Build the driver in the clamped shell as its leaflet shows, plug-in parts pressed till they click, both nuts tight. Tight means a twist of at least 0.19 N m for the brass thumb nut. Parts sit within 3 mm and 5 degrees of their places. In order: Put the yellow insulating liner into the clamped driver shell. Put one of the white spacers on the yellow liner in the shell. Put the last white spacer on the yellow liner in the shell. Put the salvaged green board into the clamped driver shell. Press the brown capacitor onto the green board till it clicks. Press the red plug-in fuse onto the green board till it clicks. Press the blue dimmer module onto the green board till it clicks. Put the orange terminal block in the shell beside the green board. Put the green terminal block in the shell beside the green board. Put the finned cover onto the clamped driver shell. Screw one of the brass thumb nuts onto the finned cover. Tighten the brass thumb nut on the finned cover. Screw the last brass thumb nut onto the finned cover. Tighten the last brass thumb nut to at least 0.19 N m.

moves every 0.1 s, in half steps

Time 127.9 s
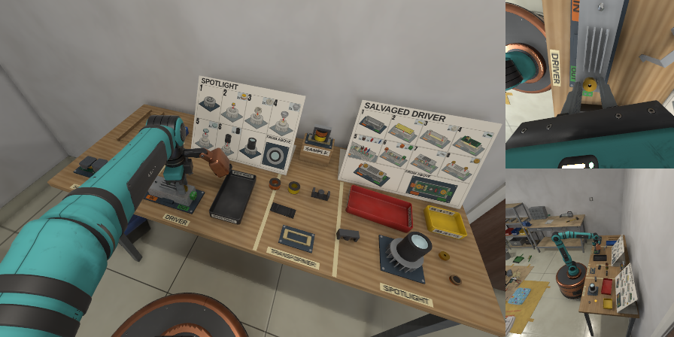C547 R444650366500600500485500599030

R501498497502368499500
R501498497502370499500
R499498498502370499500
R499498498500370500500
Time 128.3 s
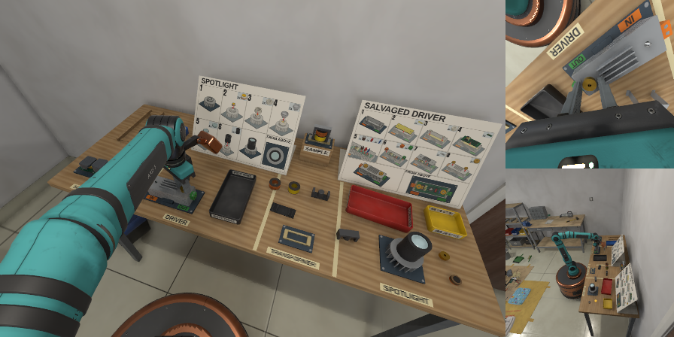C547 R444650366500600500419501558030

R499498498501368502500
R499498498501368502500
R499498498501368502500
R499498498500368500500
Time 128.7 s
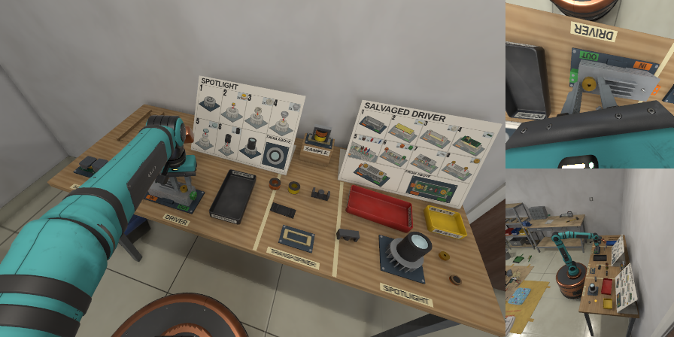C547 R444650366500600500402500481030

R499498498500368500500
R499498498500368500500
R501498497500370500500
R501498497500370500500
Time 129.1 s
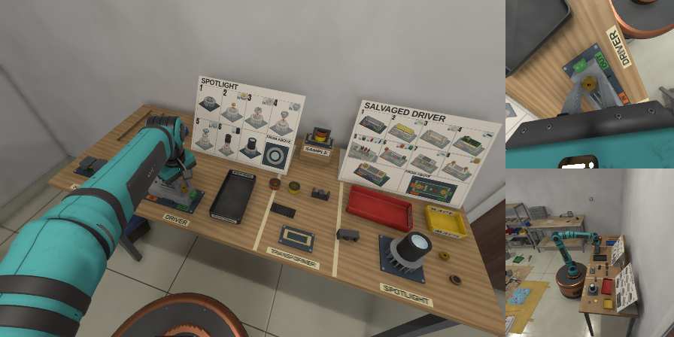C547 R444650366501600500446500416030

R501498497500370500500
R499496498498368501500
R499496498498368501500
R499498498498368501500
